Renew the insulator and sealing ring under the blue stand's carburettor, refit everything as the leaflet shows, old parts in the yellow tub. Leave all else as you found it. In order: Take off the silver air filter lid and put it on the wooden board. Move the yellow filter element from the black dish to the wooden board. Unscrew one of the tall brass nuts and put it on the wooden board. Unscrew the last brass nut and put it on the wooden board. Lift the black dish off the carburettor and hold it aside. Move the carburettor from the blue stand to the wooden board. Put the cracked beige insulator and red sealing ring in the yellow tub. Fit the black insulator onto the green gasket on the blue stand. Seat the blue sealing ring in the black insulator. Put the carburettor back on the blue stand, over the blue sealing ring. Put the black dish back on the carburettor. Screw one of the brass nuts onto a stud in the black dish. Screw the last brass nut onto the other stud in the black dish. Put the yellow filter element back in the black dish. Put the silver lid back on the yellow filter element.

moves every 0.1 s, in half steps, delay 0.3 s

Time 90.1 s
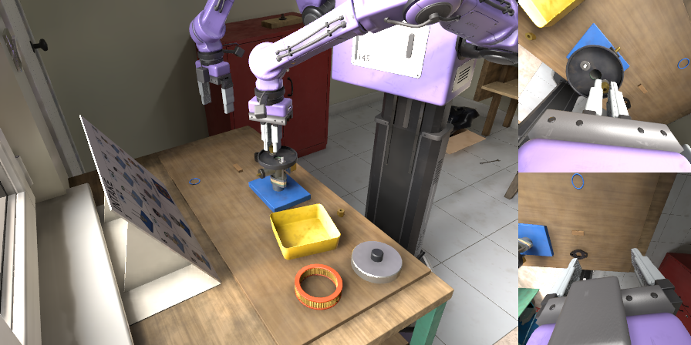C533 R462604499500600500431500572094e511488530 L500615453500600500406500534014e569524421

L501496499500362500500
L500500500500402500500
hold
hold
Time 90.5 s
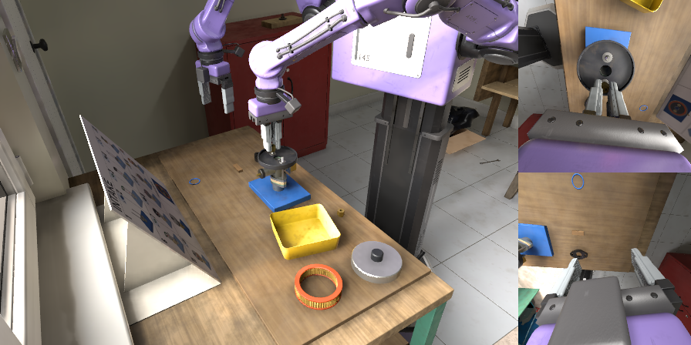C533 R462604499500600500431500572094e511488530 L500614453500600500413500450014e569521425

hold
hold
L503480500
L503462500
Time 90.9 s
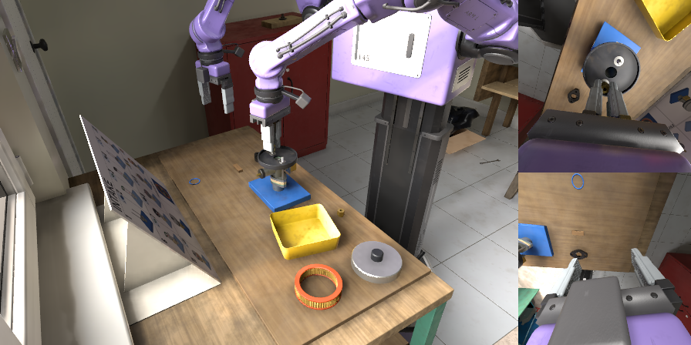C533 R462604499500600500431500572094e511488530 L500614453500600500433500425014e569519427

L506444494500504500500
L513444487499512499500
L525464474499526499500
L538490462500540500500
L551516446500556500500
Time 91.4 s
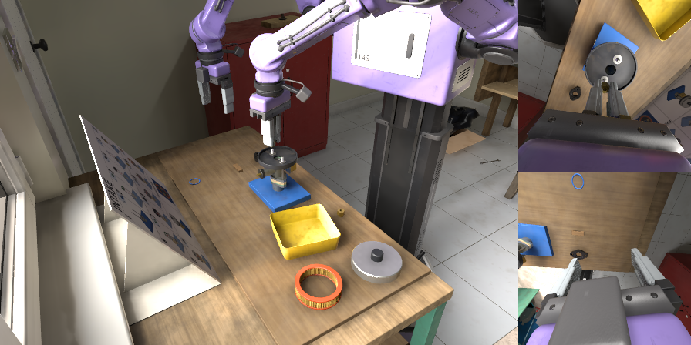C533 R462604499500600500431500572094e511488530 L500609453500600500433500426014e571516426

L562532435500568500500
L570540429499576499500
L575542428499578499500
L573544426499578499500e551504440
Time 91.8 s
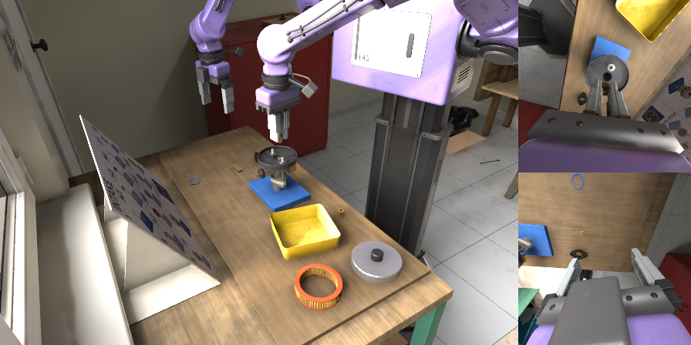C533 R462604500500600500431500572094e511488530 L505606447499600500419499441014e576513421

L573544426501578499500e551506443
L573544426501578499500
L573544426500578500500
L573544426499578499500
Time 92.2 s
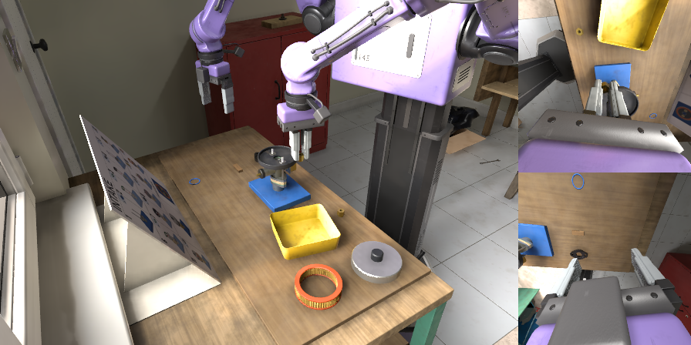C533 R462604499500600500431500572094e511488530 L518613435499600500401499483014e584513409

L573544426499578499500
L573544426499578499500
L570546429500576500500
L562554438500566500500
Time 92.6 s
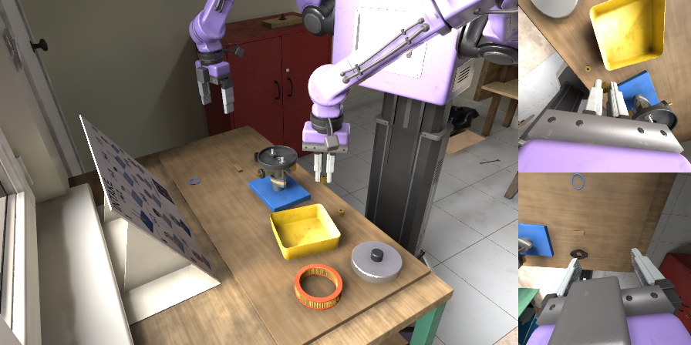C533 R462604499500600500431500572094e511488530 L530621422500600500404500529014e594515400

L549564450500554500500
L531572469500534500500
L515572484
L504562496
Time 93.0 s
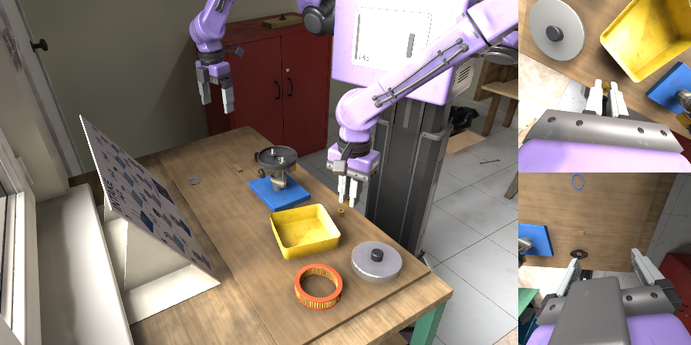C533 R462604499500600500431500572094e511488530 L542629409500600500427500568014e603519392

L500548500499502501500
L500528500
hold
L500502500500500500500
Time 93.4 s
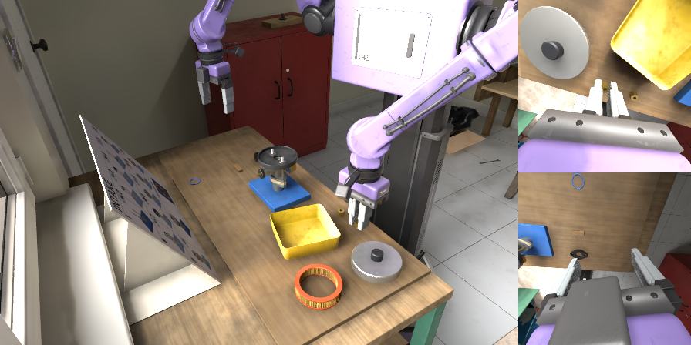C533 R462604499500600500431500572094e511488530 L546641405500600501438500578014e602526389

hold
hold
L500500500
L500500500500500500514
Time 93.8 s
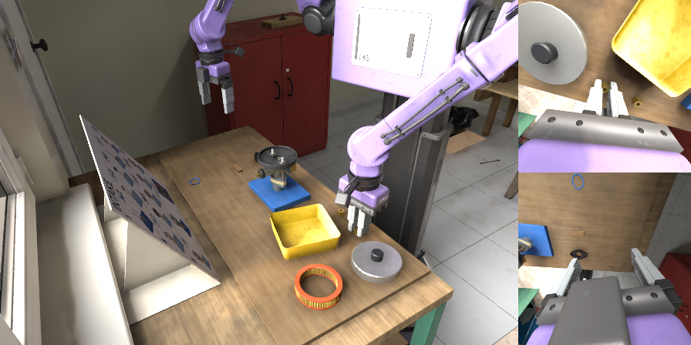C533 R462604499500600500431500572094e511488530 L546644405500600500438500578014e601528389

L500500500500500500512
hold
hold
hold
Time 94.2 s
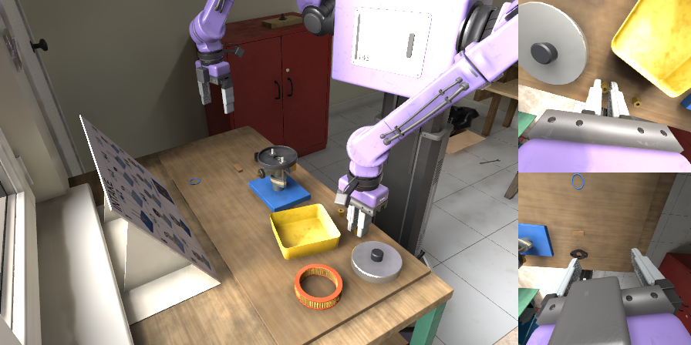C533 R462604499500600500431500572094e511488530 L546644405500600500438500578028e601528389

hold
L501480501e504480507
L501460501e511472508
L496430507500494500500
L489412517500486500500
L477408534500472500500
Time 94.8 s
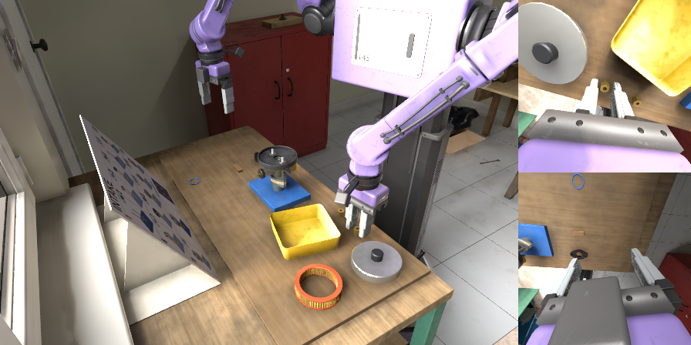C533 R462604499500600500431500572094e511488530 L546643405500600500438500578026e601527389

L468418550500458500492
L454438567501444499500
L445454578501434499500
L441466585501430499500
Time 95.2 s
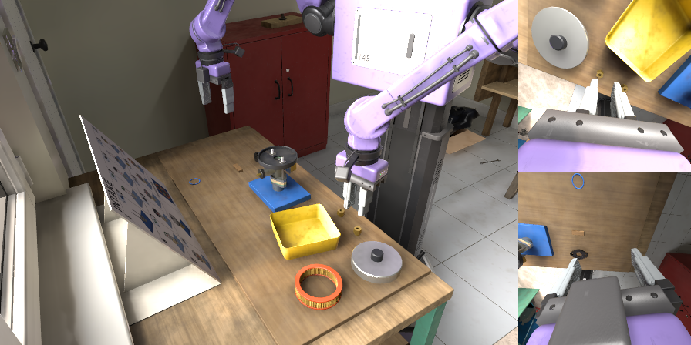C533 R462604499500600500431500572094e511488530 L543629409499600500430500572026e605519391

L440470589500428500500
L440472589500426500500e435484554
L440472589500426500500e437486558
L440472589500426500500e439488561
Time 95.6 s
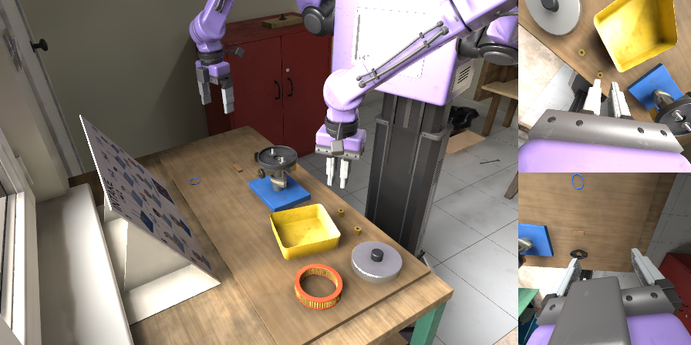C533 R462604499500600500431500572094e511488530 L534621422500600500408500540018e598515397

L440472589501426501500e445494561
L442474586501428501500
L445474581501430501500
L454478567500442500500
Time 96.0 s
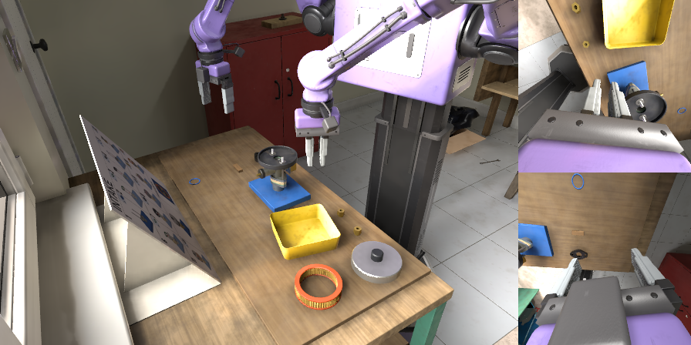C533 R462604499500600500431500572094e511488530 L524616437500600500400500497018e587513407

L466484551500456500500
L482492530
L492496514501490501500
L497498503
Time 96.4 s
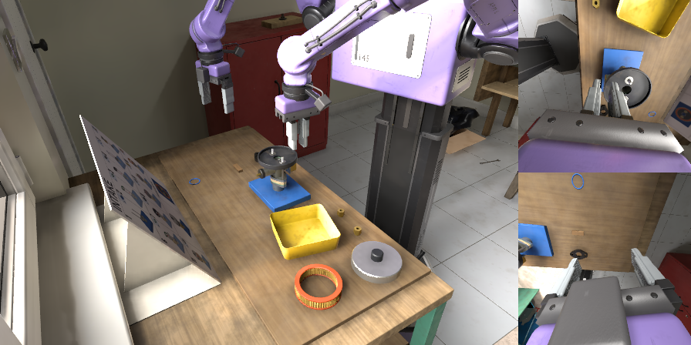C533 R462604500500600500431500572094e511488530 L515612451500600500409500459018e579512417

hold
L501500499500500500500
hold
L500508500
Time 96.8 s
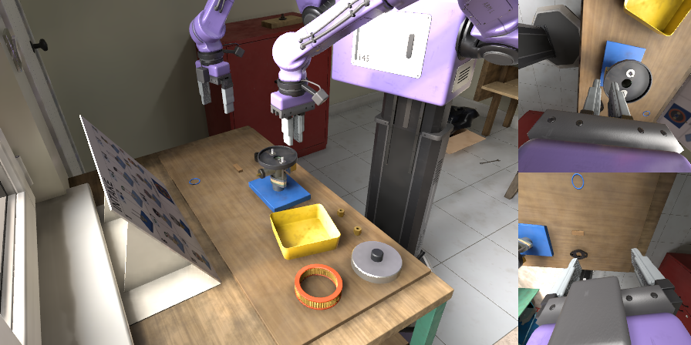C533 R462604499500600500431500572094e511488530 L513611453500600500412500453018e577512420

L499522499
L499534499
L499542499
L499536499
hold
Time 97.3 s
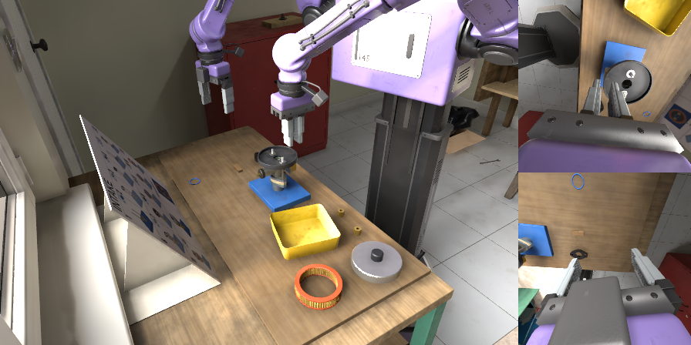C533 R462604500500600500431500572094e511488530 L513612453500600500412500453018e576513420

L500508500
hold
hold
L500500500500500500482
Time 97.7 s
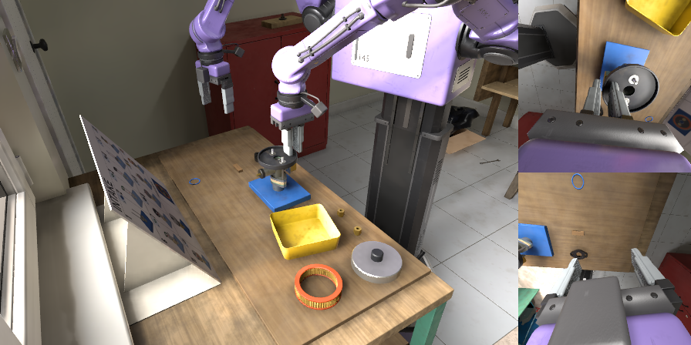C533 R462604499500600500431500572094e511488530 L513618453500600500412500453018e574516420

hold
hold
hold
hold
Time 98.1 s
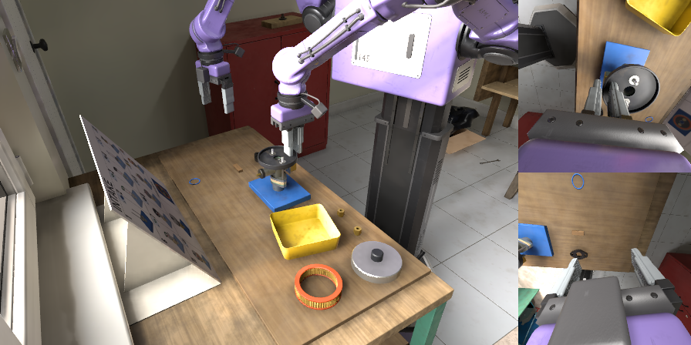C533 R462604499500600500431500572094e511488530 L513618453500600500412500453005e574516420

hold
L500496500
L500490500
L500482500
L500476500
L500472500
L500472500
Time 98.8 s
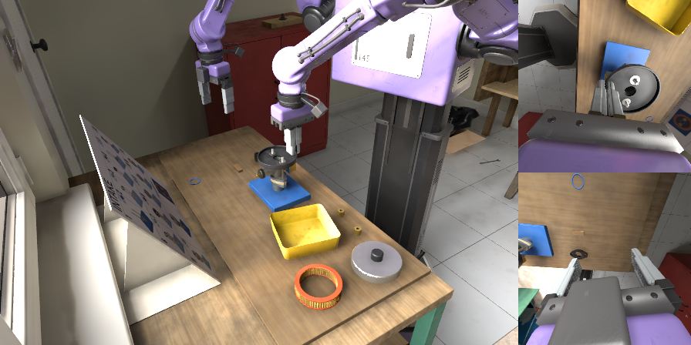C533 R462604499500600500431500572094e511488530 L513618453500600500412500453004e574516420

L501472499
L501472499
L506474494
L510480490
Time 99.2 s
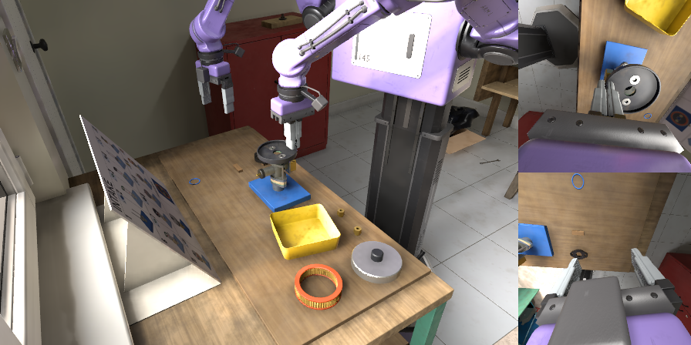C533 R462604499500600500431500572094e511488530 L513614453500600500412500453004e576514420

L515488482
L521492473
L531496463e528482480
L538498456
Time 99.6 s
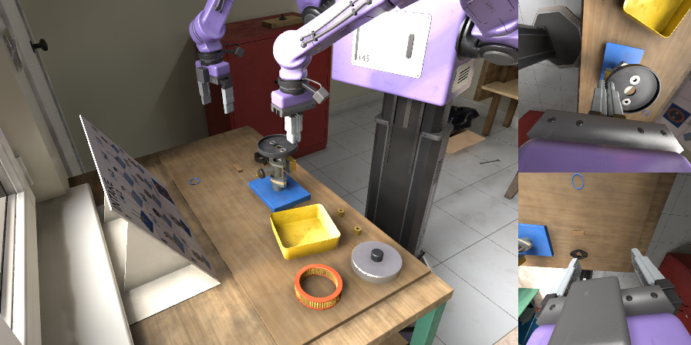C533 R462604499500600500431500572094e511488530 L514609452500600500412500453004e578512419

L546500447
L551500440
L554500438
L555500436
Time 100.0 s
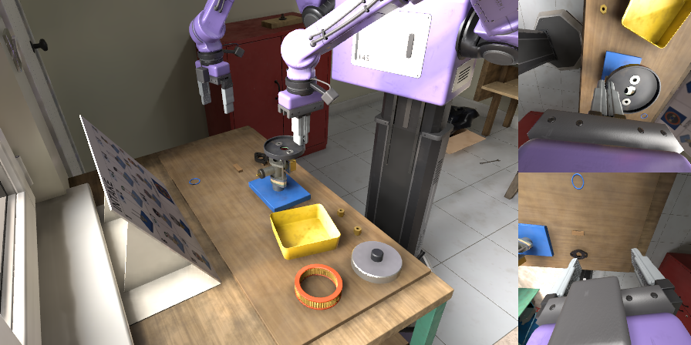C533 R462604499500600500431500572094e511488530 L518608447500600500412500453004e583509416

L555500436
L555498436
L556500438
L555500436
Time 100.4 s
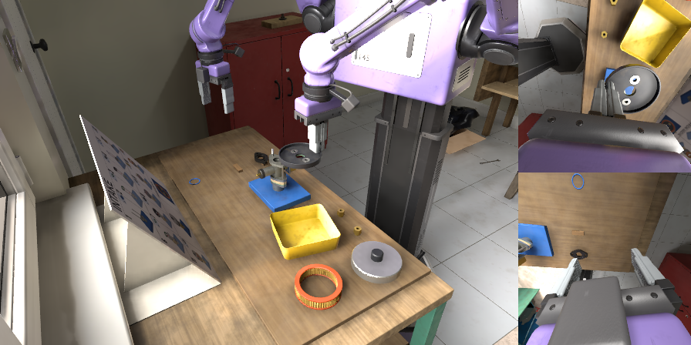C533 R462604499500600500431500572094e511488530 L527609436500600500412500453004e591507409

L555500436
L555500436e561492481
L555498436
L555500436
